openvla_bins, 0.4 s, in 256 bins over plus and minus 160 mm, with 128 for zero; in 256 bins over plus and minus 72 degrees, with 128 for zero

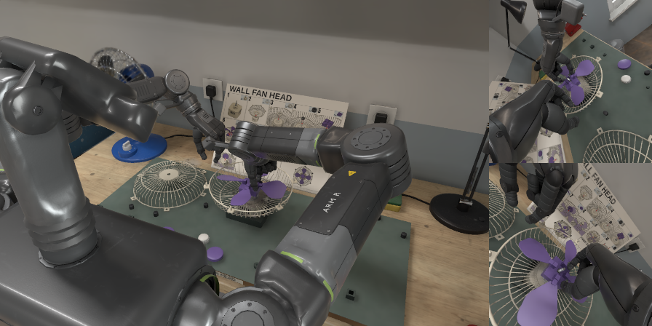R 36 51 974, 9 82 57, 27 -57 78, 15, tips 15 24 124, 15 66 126, 6 44 69, -10 42 60, -22 39 56. L -99 -17 1009, 1 84 55, -91 -22 35, 11, tips 15 -28 124, 15 -66 126, 6 -44 74, -10 -40 66, -22 -39 59. Base. Camera 714, -1 -83 -55

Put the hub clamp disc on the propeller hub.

128 121 124 128 128 128 42 127 129 128 128 128 128 128 128 130 128 128 131 129 128 130 128 128 128 128 128 128 30 128 128 128 128 128 128 128 128 128 128 128 128 128 128 128 128 128 128
